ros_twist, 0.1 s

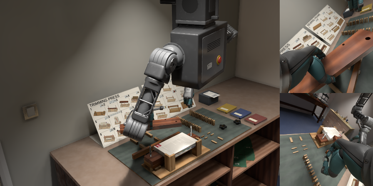R 198 -301 176, 0 0 -100, -29 96 0, 10, tips 18 30 107, 18 63 108, 6 45 64, -10 42 57. L 310 7 158, 1 1 -100, -62 78 0, 70, tips 20 -7 124, 20 -92 125, 3 -91 126, -10 -40 66. Base. Camera -661 1316 1059, 57 -72 -39, -80 -60 -6

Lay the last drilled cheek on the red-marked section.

right_twist: {linear: {x: 0.000, y: 0.000, z: 0.000}, angular: {x: 0.00, y: 0.00, z: 0.00}}
right_gripper: {position: 0.000}
right_thumb: {thumb_x: 0.000, thumb_y: 0.000, thumb_z: 0.000}
right_index: {index_x: 0.000, index_y: 0.000, index_z: 0.000}
right_middle: {middle_x: 0.000, middle_y: 0.000, middle_z: 0.000}
right_ring: {ring_x: 0.000, ring_y: 0.000, ring_z: 0.000}
left_twist: {linear: {x: -0.040, y: 0.000, z: 0.084}, angular: {x: 0.01, y: -0.02, z: -1.25}}
left_gripper: {position: 0.055}
left_thumb: {thumb_x: 0.000, thumb_y: 0.000, thumb_z: 0.000}
left_index: {index_x: 0.000, index_y: 0.000, index_z: 0.000}
left_middle: {middle_x: 0.000, middle_y: 0.000, middle_z: 0.000}
left_ring: {ring_x: 0.000, ring_y: 0.000, ring_z: 0.000}
cmd_vel: {linear: {x: 0.000, y: 0.000}, angular: {z: 0.00}}
